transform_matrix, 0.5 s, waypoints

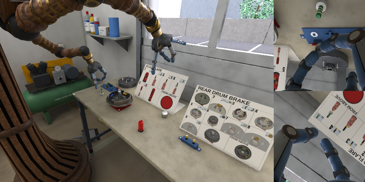R 738 -622 402, 47 -27 -84, 27 95 -16, 14, tips 0 -17 179, 146 0 157, 0 17 179, -146 0 158. L 550 -56 140, 32 -20 -93, -56 75 -36, 11, tips 0 16 163, 130 0 170, 0 -15 163, -124 0 174. Base. Camera -39 -1125 653, 61 64 -47, 72 -69 0
right matrix: -0.842 0.266 0.469 0.738 0.151 0.951 -0.268 -0.622 -0.517 -0.156 -0.842 0.402; gripper: 0.014; thumb: 0.000 -0.017 0.179; index: 0.146 0.000 0.157; middle: 0.000 0.017 0.179; ring: -0.146 0.000 0.158
left matrix: -0.766 -0.557 0.320 0.550 -0.630 0.749 -0.204 -0.056 -0.126 -0.358 -0.925 0.140; gripper: 0.011; thumb: 0.000 0.016 0.163; index: 0.130 0.000 0.170; middle: 0.000 -0.015 0.163; ring: -0.124 0.000 0.174
base: 0.000 0.000 0.000

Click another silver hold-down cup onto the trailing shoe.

right matrix: -0.843 0.266 0.468 0.739 0.151 0.951 -0.268 -0.623 -0.517 -0.155 -0.842 0.401; middle: 0.000 0.016 0.179
left matrix: -0.445 -0.867 0.223 0.526 -0.892 0.404 -0.204 -0.165 0.087 -0.290 -0.953 0.148; gripper: 0.000; thumb: 0.000 0.008 0.158; index: 0.130 0.000 0.171; middle: 0.000 -0.004 0.155; ring: -0.129 0.000 0.171
